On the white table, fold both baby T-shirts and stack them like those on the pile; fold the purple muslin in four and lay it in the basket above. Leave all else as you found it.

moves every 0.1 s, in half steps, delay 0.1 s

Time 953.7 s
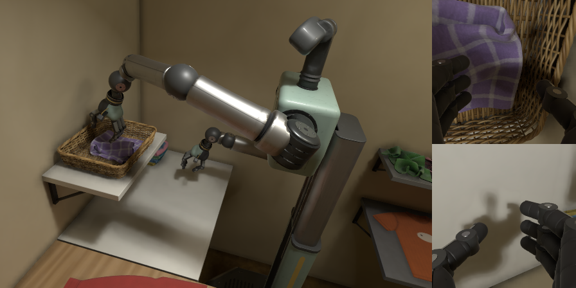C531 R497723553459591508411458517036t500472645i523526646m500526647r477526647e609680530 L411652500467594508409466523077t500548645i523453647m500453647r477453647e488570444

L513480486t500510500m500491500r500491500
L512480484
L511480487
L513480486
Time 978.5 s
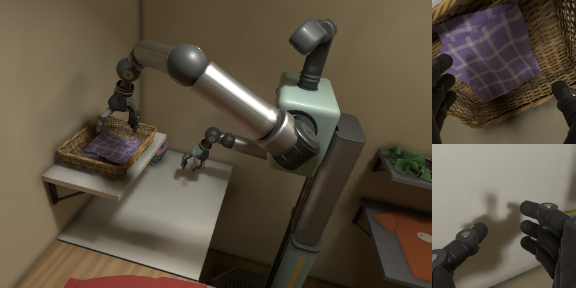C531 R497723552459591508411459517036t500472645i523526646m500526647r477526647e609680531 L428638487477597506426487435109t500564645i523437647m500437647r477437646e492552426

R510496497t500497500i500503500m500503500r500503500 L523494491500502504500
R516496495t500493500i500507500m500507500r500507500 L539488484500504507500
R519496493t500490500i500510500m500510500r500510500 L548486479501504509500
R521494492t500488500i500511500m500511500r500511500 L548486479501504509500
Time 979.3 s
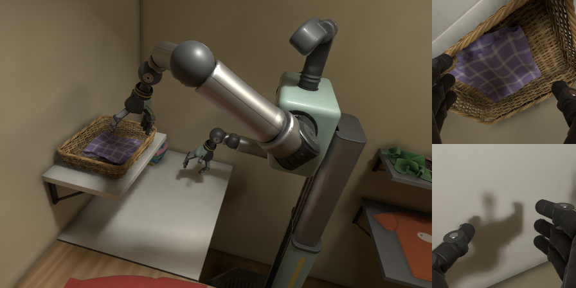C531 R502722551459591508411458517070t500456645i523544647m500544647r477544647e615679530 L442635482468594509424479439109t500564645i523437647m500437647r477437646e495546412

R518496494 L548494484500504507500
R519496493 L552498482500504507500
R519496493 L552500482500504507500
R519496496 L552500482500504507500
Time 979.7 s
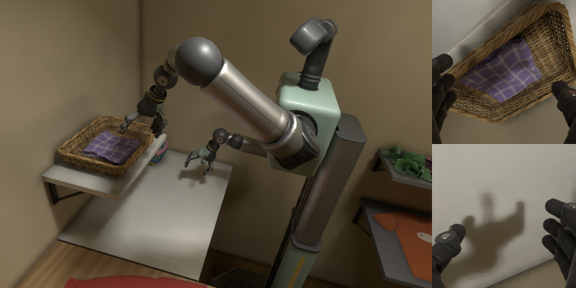C531 R506721550459591508411458517088t500446645i523553647m500552647r477552647e618678529 L452634478462592509423474441109t500564645i523437647m500437647r477437646e499543405

R519496496 L550502483500504507500
R519496496 L550502483500502507500
R519496496 L551502484500502507500e513488486
R519498496501500502500 L553502483500504507500e514486488
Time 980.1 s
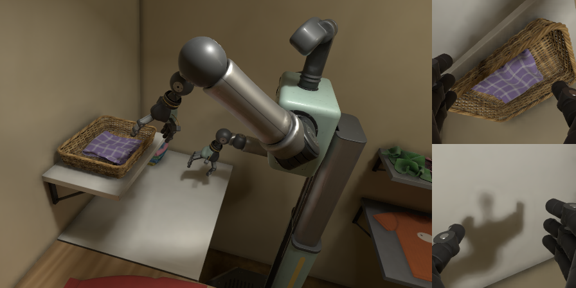C531 R510721549459591508411458517088t500446645i523553647m500552647r477553647e622677529 L463634475457590510423470443109t500564645i523437647m500437647r477437646e501541401

R518496494 L553502483501504506500e512488489
R519496493 L553502483501504506500
R519498493 L550502483500504507500
R516496495 L546502483499502505500
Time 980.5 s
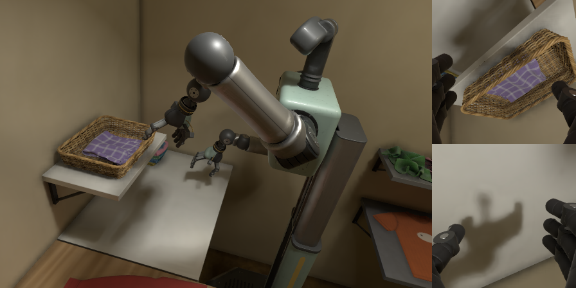C531 R513720548459591509411458517089t500446645i523553647m500552647r477553647e627675531 L474635471453588512423467445109t500564645i523437647m500437647r477437646e504538398

R511496498 L530502492499502503500
L512500497
R502500499
hold
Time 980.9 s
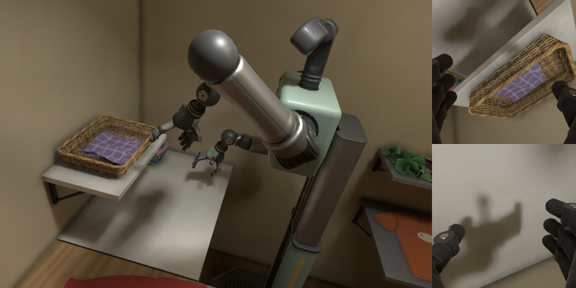C531 R515720548459591509411458517089t500446645i523553647m500552647r477553647e629674530 L479635469452587512423465446109t500564645i523437647m500437647r477437646e505537398

hold
hold
hold
L503498501
hold
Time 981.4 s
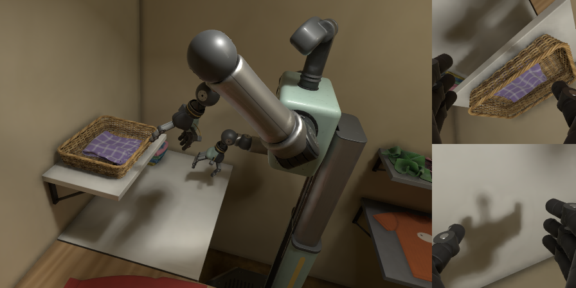C531 R515720547459591509411458517089t500446645i523553647m500552647r477553647e629674531 L479635469452587512423465446109t500564645i523437647m500437647r477437646e505537398

hold
hold
hold
hold
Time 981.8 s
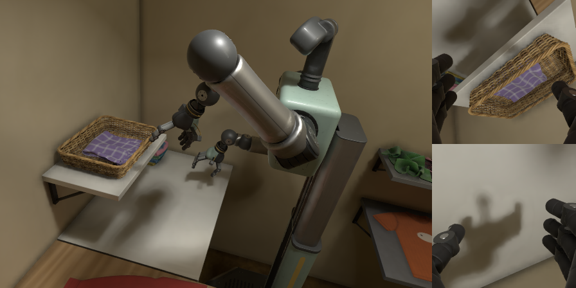C531 R515720547459591509411458517089t500446645i523553647m500552647r477553647e629674531 L479635470452587512423465446109t500564645i523437647m500437647r477437646e505537398

hold
hold
hold
hold
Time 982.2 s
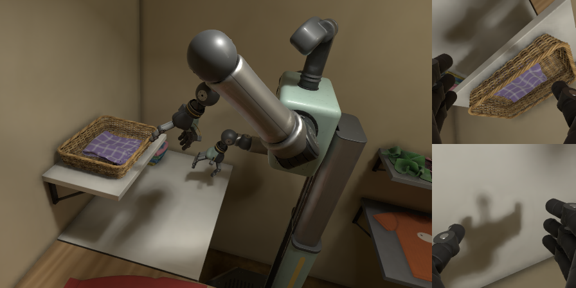C531 R515720547459591509411458517089t500446645i523553647m500552647r477553647e629674531 L479635470452587512423465446109t500564645i523437647m500437647r477437646e505537398

done
